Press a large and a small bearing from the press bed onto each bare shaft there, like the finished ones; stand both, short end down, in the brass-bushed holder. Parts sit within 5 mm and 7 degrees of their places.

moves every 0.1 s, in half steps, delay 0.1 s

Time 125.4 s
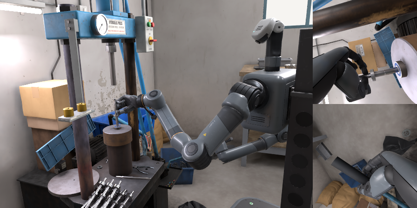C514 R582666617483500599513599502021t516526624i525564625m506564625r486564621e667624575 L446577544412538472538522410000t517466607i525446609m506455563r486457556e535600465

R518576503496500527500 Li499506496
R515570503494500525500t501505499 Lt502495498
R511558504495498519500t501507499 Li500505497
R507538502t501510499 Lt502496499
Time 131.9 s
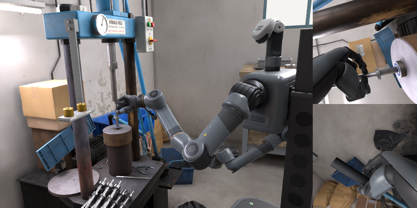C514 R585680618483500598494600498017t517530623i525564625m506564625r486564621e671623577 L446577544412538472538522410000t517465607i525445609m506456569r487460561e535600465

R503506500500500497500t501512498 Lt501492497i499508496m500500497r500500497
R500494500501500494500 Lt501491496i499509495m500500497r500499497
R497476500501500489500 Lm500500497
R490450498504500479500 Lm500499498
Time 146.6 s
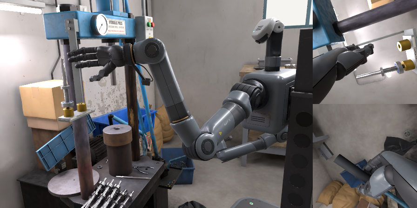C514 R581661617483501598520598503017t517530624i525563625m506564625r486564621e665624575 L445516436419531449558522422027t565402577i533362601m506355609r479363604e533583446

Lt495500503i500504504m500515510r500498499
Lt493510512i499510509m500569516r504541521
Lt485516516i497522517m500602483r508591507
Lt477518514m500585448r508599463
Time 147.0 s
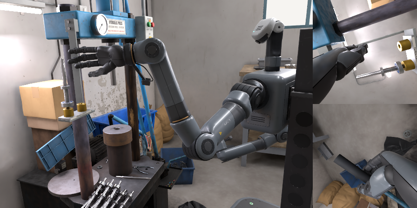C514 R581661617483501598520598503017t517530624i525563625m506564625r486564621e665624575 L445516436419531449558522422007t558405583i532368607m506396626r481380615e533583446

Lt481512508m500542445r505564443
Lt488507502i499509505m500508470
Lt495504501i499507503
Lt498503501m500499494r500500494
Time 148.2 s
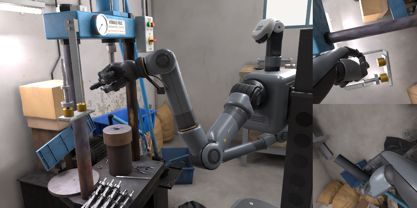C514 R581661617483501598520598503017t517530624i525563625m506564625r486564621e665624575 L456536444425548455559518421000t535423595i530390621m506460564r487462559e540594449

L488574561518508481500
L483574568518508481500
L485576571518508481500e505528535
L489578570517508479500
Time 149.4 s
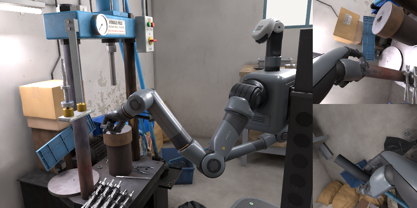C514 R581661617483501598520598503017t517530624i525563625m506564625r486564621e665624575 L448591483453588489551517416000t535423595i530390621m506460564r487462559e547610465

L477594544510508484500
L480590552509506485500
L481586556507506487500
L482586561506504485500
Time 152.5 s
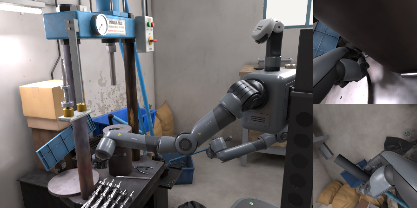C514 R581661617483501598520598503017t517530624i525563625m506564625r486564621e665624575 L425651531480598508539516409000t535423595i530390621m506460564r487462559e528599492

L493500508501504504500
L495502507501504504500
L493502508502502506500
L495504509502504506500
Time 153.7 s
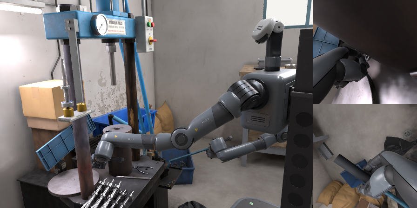C514 R581661617483501598520598503017t517530624i525563625m506564625r486564621e665624575 L421653536470594513527522406000t535423595i530390621m506460564r487462559e524594495

L495504507499504506500
L493502508501504504500
L493502508501506504500
L497502505501504504500
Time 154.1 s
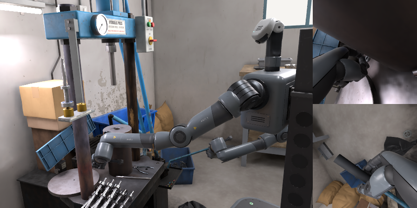C514 R581661617483501598520598503017t517530624i525563625m506564625r486564621e665624575 L419654538466593515522523405000t535423595i530390621m506460564r487462559e522590497

L498502504501502504500
L500502503501502502500
hold
hold
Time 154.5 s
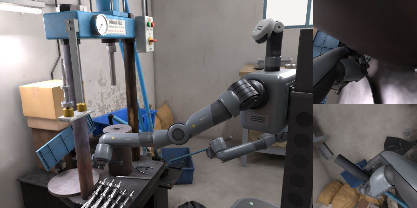C514 R581661617483501598520598503017t517530624i525563625m506564625r486564621e665624575 L419654539465592516520525405000t535423595i530390621m506460564r487462559e521589498

hold
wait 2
L499502498
hold
hold
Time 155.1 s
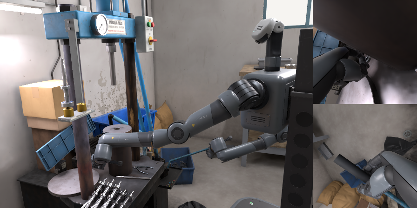C514 R581661617483501598520598503017t517530624i525563625m506564625r486564621e665624575 L419654538465592517520525405000t535423595i530390621m506460564r487462559e521588498

hold
L500502500
L501506502
L502508503
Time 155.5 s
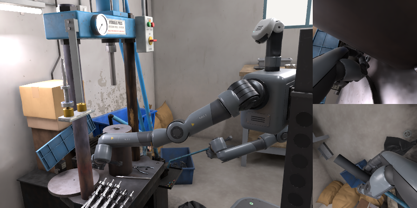C514 R581661617483501598520598503017t517530624i525563625m506564625r486564621e665624575 L419655539465592516520525405000t535423595i530390621m506460564r487462559e520588498

L501508504
L500508503
L500506500
L502504499497500500500
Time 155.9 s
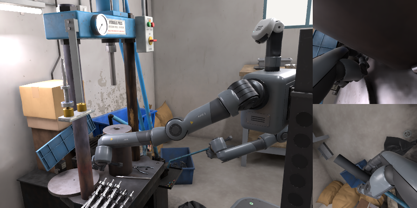C514 R581661617483501598520598503017t517530624i525563625m506564625r486564621e665624575 L419657539465592517520525405000t535423595i530389620m506460564r487462559e519585499

L502504499
L503504498500498497500
L505502491499494493500i500502501
L508500488498492491500
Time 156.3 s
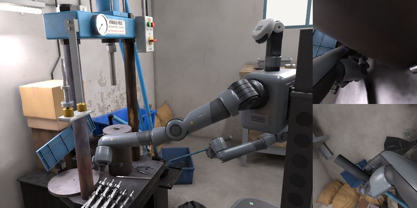C514 R581661617483501598520598503017t517530624i525563625m506564625r486564621e665624575 L419657539466593516522524405000t535423595i530389620m506460564r487462559e519586499

L510502484498490491500
L510502484497490490500i500503501
L510502484497490490500
L510502484497490490500
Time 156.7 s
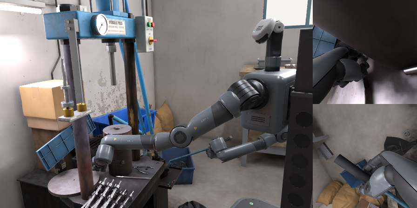C514 R581661617483501598520598503017t517530624i525563625m506564625r486564621e665624575 L422657535473595512531520407000t535423595i530389620m506460564r487462559e524594496

L512502483497490490500i500503501
L513504482496492488500
L515504480496492488500i500504501
L515502478496492488500
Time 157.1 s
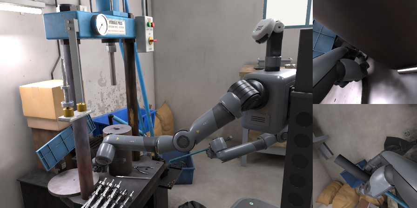C514 R581661617483501598520598503017t517530624i525563625m506564625r486564621e665624575 L425657531479597509539516409000t535423595i530388620m506460564r487462559e527598493

L517504479497494490500i499505502
L517506476497494493500
L518506475498496494500
L518506475i499506503
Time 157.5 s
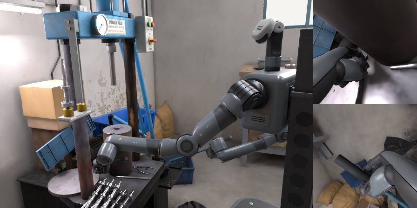C514 R581661617483501598520598503017t517530624i525563625m506564625r486564621e665624575 L428656526484598507543514411000t535423595i530388620m506460564r487462559e531602490

L520506474496498498500i499506503
L523504474494496499500i499507503
L524504476492492499500
L523504474488488502500
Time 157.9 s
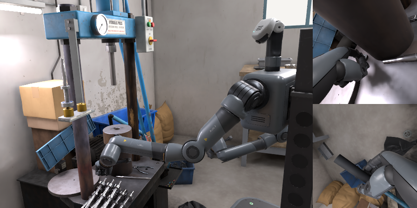C514 R581661617483501598520598503017t517530624i525563625m506564625r486564621e665624575 L433656521484599504547511412000t535423595i530389621m506460564r487462559e536607486

L526506474488486502500
L527506473489484499500i499506502
L527506473491482495500
L527506476491482495500
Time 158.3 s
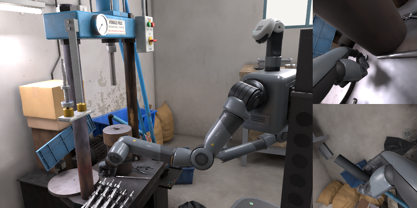C514 R581661617483501598520598503017t517530624i525563625m506564625r486564621e665624575 L437655516483598497556507417000t535423595i530389621m506460564r487462559e543612484

L530506476492480493500i499507502
L531508478493478495500
L535508483495474497500i499506501
L537510486498472497500
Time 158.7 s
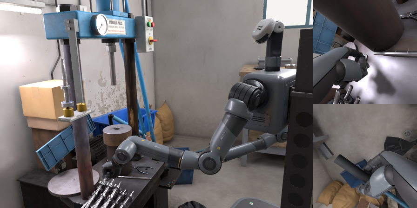C514 R581661617483501598520598503017t517530624i525563625m506564625r486564621e665624575 L443655511486599492568504427000t535423595i530390621m506460564r487462559e550616482

L536508487499470498500i499505501
L534506488499472498500i499506502
L527506492499478498500
L518506493499486498500
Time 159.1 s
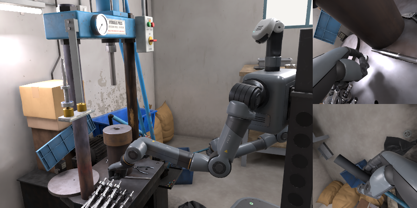C514 R581661617483501598520598503017t517530624i525563625m506564625r486564621e665624575 L451655508488599490582504443000t535423595i529393621m506460564r487462559e561621484

L510508497
L504508499498498497500i500503501
Li500502501
Li500501501
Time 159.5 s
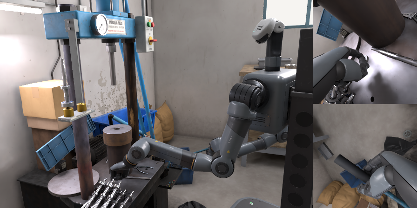C514 R581661617483501598520598503017t517530624i525563625m506564625r486564621e665624575 L452655508488599489585505447000t535423595i529394622m506460564r487462559e564622485

L500500500500500500500
L500496500499500498500i500499500e497498490
L504490502496498495500i500497499e493498482
L517476509495496494500e495498478
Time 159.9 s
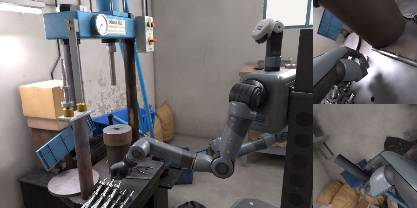C514 R581661617483501598520598503017t517530624i525563625m506564625r486564621e665624575 L453654508489599489585504447000t535423595i529394622m506460564r487462559e564622485

L538470518494492489500i500497499e504498476
L562472527492486486500i500498499e517502486
L580480539492486486500e526506487
L588490552491490492500e529506479
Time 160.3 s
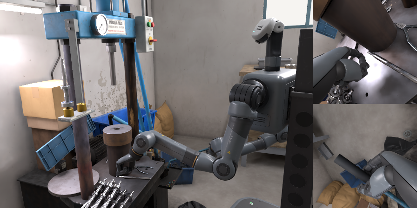C514 R581661617483501598520598503017t517530624i525563625m506564625r486564621e665624575 L465648513499598483589493455000t535423595i529391621m506460564r487462559e567622480

L584498563493496495500e528504478
L576500575e520502489
L566502586504500499500e510500497
L561504589507500499500e505502503
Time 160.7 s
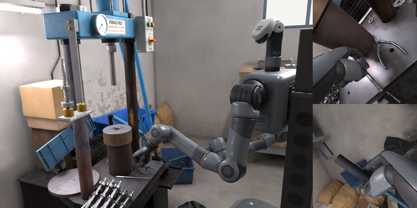C514 R581661617483501598520598503017t517530624i525563625m506564625r486564621e665624575 L482648529501598480590491457000t535423595i530390620m506460564r487462559e572623477

L555504592512502498500e501502507
L548506595513504500500e500502516
L536508599515504503500e494500518
L518510599517502509500e482498519
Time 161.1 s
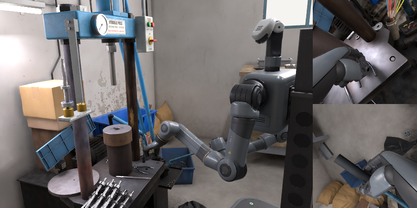C514 R581661617483501598520598503017t517530624i525563625m506564625r486564621e665624575 L492650550499599489589496455000t535423595i530390620m506460564r487462559e571623479

L498508599520500512500e479498532
L478506597518498513500e471496541
L467506590516496513500e458490537
L465512572514496512500e464490532
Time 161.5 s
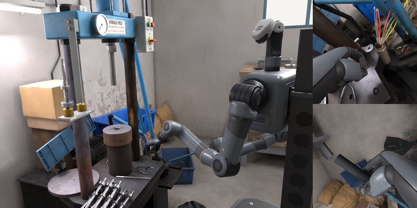C514 R581661617483501598520598503017t517530624i525563625m506564625r486564621e665624575 L489651569491600500590508456000t535423595i530390620m506460564r487462559e567622485

L472516551512496508500e481494528
L484516525507498505500
L493512508
hold
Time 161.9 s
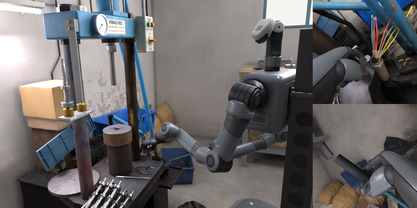C514 R581661617483501598520598503017t517530624i525563625m506564625r486564621e665624575 L483654579486599506590516459000t535423595i530390620m506460564r487462559e562621491

L500502500
L500500500
hold
L497502500
L496506501501498502500
L495510504
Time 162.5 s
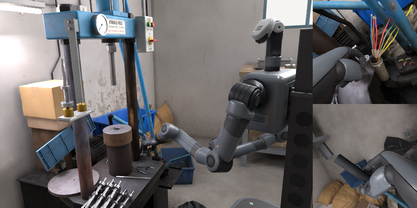C514 R581661617483501598520598503017t517530624i525563625m506564625r486564621e665624575 L483655579485599506590516459000t535423595i530390620m506460564r487462559e562621491

L495512504
L497510502
L500508500
L505506496
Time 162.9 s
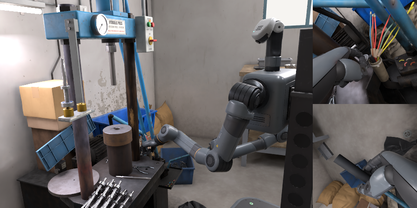C514 R581661617483501598520598503017t517530624i525563625m506564625r486564621e665624575 L482657580484599507590517460000t535423595i530389620m506460564r487462559e562621492

L515504493i500501501
L524504488i500502501
L529502482i500504502
L527504476
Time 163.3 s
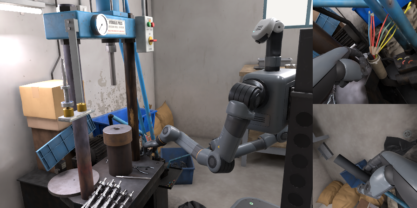C514 R581661617483501598520598503017t517530624i525563625m506564625r486564621e665624575 L485657578484598507590517460000t535423595i530387619m506460564r487462559e564622490

L523504471i499505502
L518504468
L514504463
L511506463499500498500i499505502
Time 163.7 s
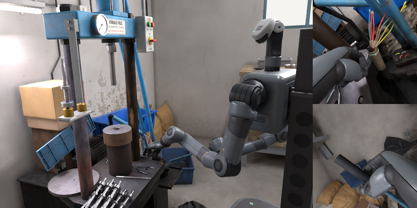C514 R581661617483501598520598503017t517530624i525563625m506564625r486564621e665624575 L490657573484598507590518460000t535423595i530388620m506460564r487462559e569623484

L511506463
L511504466i499506502
L510504471
L507504479i499506502
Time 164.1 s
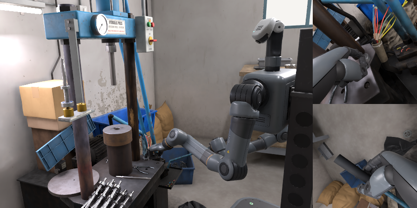C514 R581661617483501598520598503017t517530624i525563625m506564625r486564621e665624575 L492657566484598507590518460000t535423595i530388620m506460564r487462559e573623478

L502506490
Li499506502
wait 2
L500496500499500498500
L500492497
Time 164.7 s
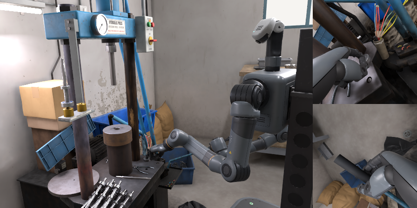C514 R581661617483501598520598503017t517530624i525563625m506564625r486564621e665624575 L493657563483598507590518460000t535423595i530390620m506460564r487462559e574623476

L500480497
L502468499i500501500
L501466502499500498500i500497499
L500476500i501495498
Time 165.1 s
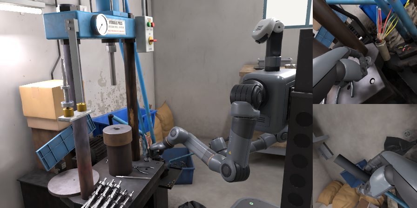C514 R581661617483501598520598503017t517530624i525563625m506564625r486564621e665624575 L494652563484598507590518460000t535423595i529395622m506460564r487462559e573623476

L498486501
hold
Li500499500
hold
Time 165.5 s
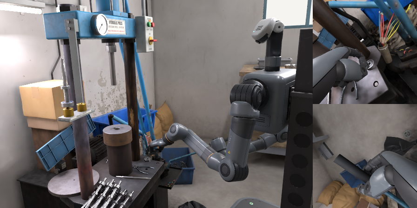C514 R581661617483501598520598503017t517530624i525563625m506564625r486564621e665624575 L493649563485599507590517460000t535423595i530390621m506460564r487462559e573623476

hold
Lt500507508i500501501m500500501
Lt497527523i500502502m500499503r500500501
Lt490562531i499504503m500499505r500499504
Lt486576521m500497508r500499505
Lt485562507m500498506
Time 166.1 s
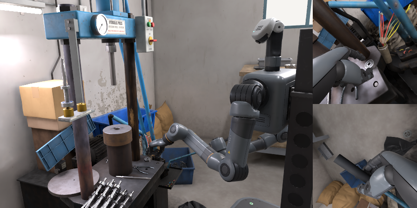C514 R581661617483501598520598503017t517530624i525563625m506564625r486564621e665624575 L493649563484599507590517460032t528474626i529393623m506459569r487462562e573623476

Lt489539496i500502501m500498505r500498504
Lm500499503r500498503
hold
hold
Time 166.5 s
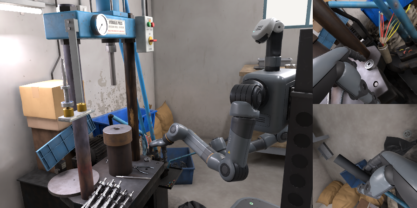C514 R581661617483501598520598503017t517530624i525563625m506564625r486564621e665624575 L493649563485599507590517460069t517511622i529395624m506457574r487460566e573623476

L498500501502492499500t500489501i500505501
L494500502503484495500t500484501i499510501
L490500503507472492500t500483497i499512501e497502528
L487502506507462489500t500486490i499512497e480500526
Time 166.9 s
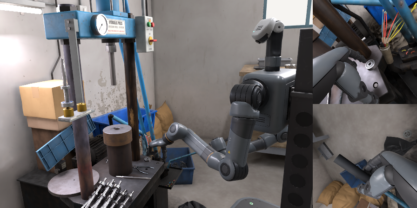C514 R581661617483501598520598503017t517530624i525563625m506564625r486564621e665624575 L492649563487599508595515471051t517498623i528405625m506456575r487460567e573623480

L483502508507456489500t500487485i499512491e466496527
L482502509507454489500t500494491i499512486e468494533
L482502509507454489500t500497494e468492536
L482502509505454491500t500499497i500503493e461490534
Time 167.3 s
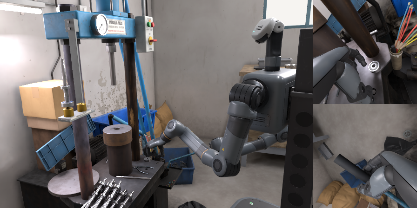C514 R581661617483501598520598503017t517530624i525563625m506564625r486564621e665624575 L489650565492599510600507505032t517487610i527420612m506456575r487460567e566622487

L480502511507454492500t500498499i500500501e460488540
L478500515507454492500t500494498i500504500m500500498r500500498e464486544
L478500517504454492500t500500499i500501498m500499500r500501500e464482552
L479500519504456492500i500501497r500500501e464480552
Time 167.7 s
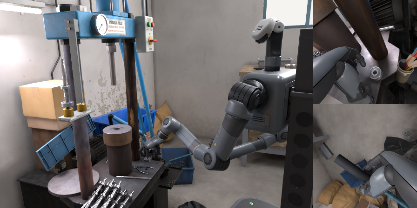C514 R581661617483501598520598503017t517530624i525563625m506564625r486564621e665624575 L484650568494599512592501539026t518483608i527423611m506456574r487460566e557619497

L483504517503462495500t500503500m500500501r500500501e467480539
L486510514503470498500e471482528
L490512510502482499500e478486515
L497512505502492499500e487492503
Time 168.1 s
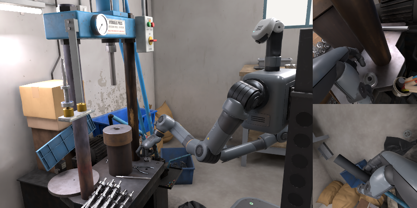C514 R581661617483501598520598503017t517530624i525563625m506564625r486564621e665624575 L481652572494599513581497559029t517485608i527422609m506456575r487460567e551615503

hold
L500502500
hold
hold
L499508498
